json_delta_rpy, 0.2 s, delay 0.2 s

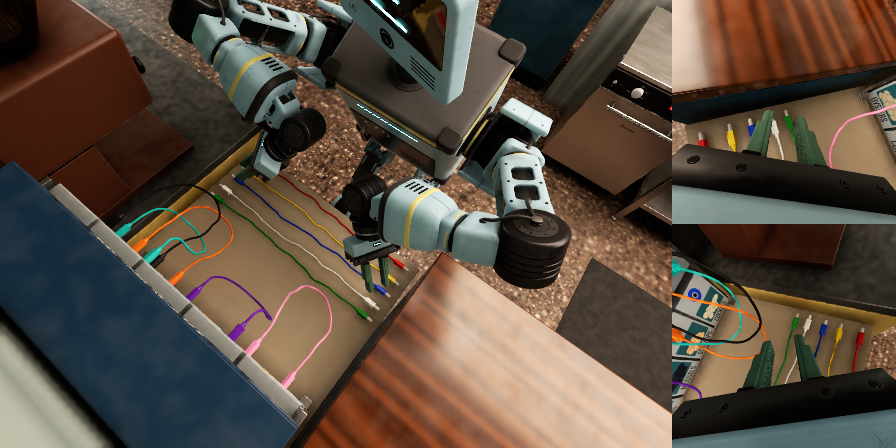R 449 -196 185, 38 -55 -75, -87 -49 -7, 28. L 452 196 118, 38 56 -73, 88 -47 10, 28. Base. Camera 734 234 899, -39 -23 -89, -61 79 7

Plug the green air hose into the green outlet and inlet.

{"right": {"position": {"x": -3.2, "y": -24.3, "z": -39.9}, "rotation": {"roll": -1.1, "pitch": 0.8, "yaw": -7.0}}, "left": {"position": {"x": 3.5, "y": 0.5, "z": -25.2}, "rotation": {"roll": 1.3, "pitch": 0.8, "yaw": 6.6}}}
